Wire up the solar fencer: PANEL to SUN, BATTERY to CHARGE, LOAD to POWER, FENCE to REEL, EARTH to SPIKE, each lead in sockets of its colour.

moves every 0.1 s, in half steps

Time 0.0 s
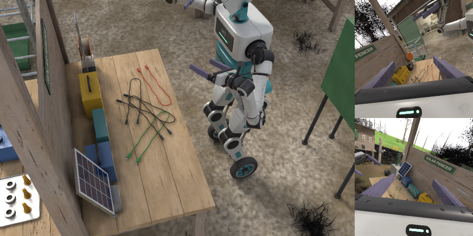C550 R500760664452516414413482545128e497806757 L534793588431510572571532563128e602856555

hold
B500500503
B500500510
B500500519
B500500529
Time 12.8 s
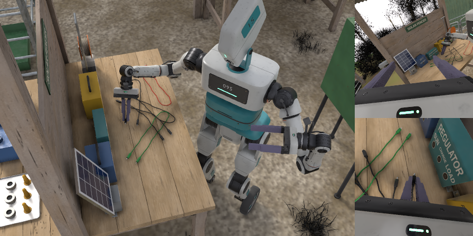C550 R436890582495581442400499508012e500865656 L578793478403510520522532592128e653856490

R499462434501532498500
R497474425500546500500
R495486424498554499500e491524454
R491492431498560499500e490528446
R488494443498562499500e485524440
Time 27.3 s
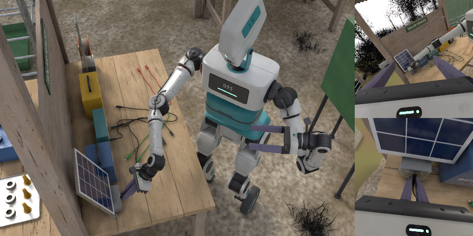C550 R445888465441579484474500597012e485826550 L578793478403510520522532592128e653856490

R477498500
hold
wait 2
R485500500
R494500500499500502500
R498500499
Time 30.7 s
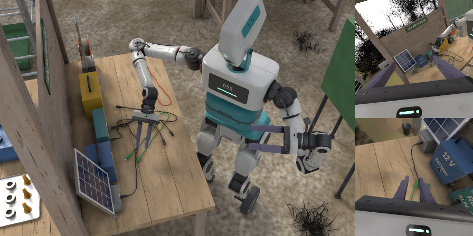C550 R463874525485574435403499522034e456813642 L578793478403510520522532592128e653856490

R500500506
hold
hold
hold
B500500493
B500500479
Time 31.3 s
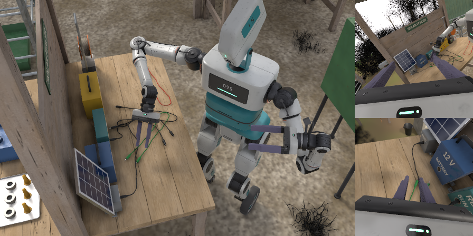C550 R463874527485574435402499522034e457812644 L577793478403510521523532592128e653856490

B500500462
R498500501 L498500501 B500500448
L498500501 B500500439
R499500502 B500500435
B500500437
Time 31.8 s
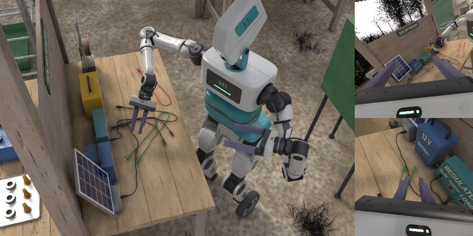C550 R453874552472574439409499540034e470812668 L555793482409510539540532586128e632856478

B500500444
B500500456
B500500471
R501500498 B500500488
R501500496 L502500499
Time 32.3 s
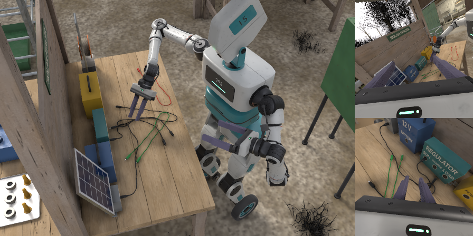C550 R449874572464574443415500553034e483812684 L540793487415510552552532579128e616856473

hold
hold
hold
R509502496500494500500
R520502489502484499500
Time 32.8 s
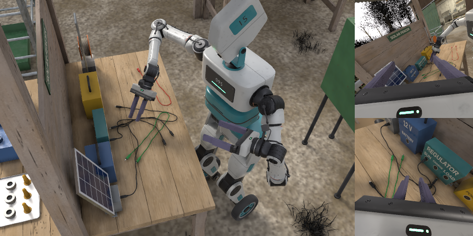C550 R450874571465574443414499551034e482812683 L541793487415510552552532579128e616856473

R536506481502470499500
R551508472504458499500
R566512468507448498500
R576512462507440498500
R578512463507436498500
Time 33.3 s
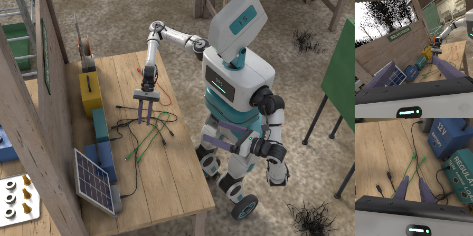C550 R465877563492578437401499512034e479814679 L541793487415510552552532579128e616856473

R578514465506438500500
R575520466506446502500
R571526467506456502500
R560530470504472501500
R548532475502484501500e483514464
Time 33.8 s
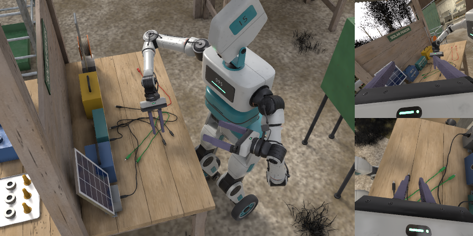C550 R484883554519581444405500468034e471820666 L541793487415510552552532579128e616856473

R533526484
R519516491
R509508496
hold
hold
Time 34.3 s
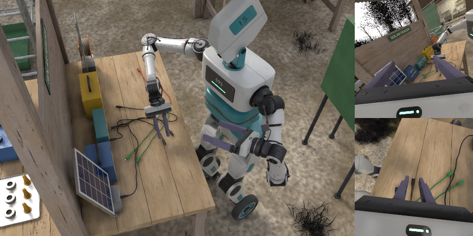C550 R489887551520581445406500465034e470822662 L541793487415510552552532579128e616856473

R500506500
R500514500500500500496
R500522500
R500528500501500498494
R500532500
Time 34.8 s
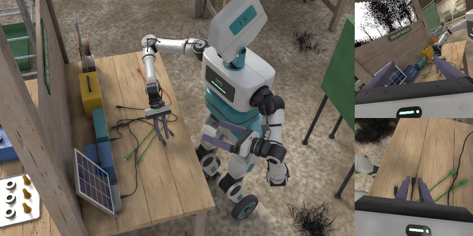C550 R489893551521581445406501465028e470823662 L541793487415510552552532579128e616856473

R500530500
R500522500
R499516502
R498508499
hold
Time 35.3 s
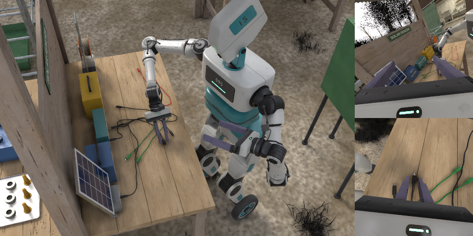C550 R489897551521581445406501465028e470826661 L541793487415510552552532579128e616856473

hold
R500500500500500500472
hold
hold
hold
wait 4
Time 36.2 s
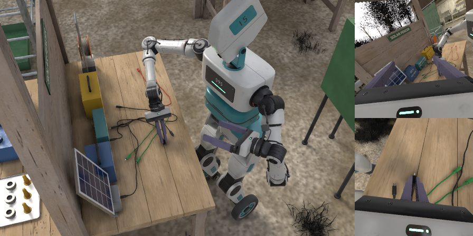C550 R489897551521581445406501465011e470826661 L541793487415510552552532579128e616856473

R499490498
R495478495
R487464486500502500500
R480454480500506500500
R472454472500518500500
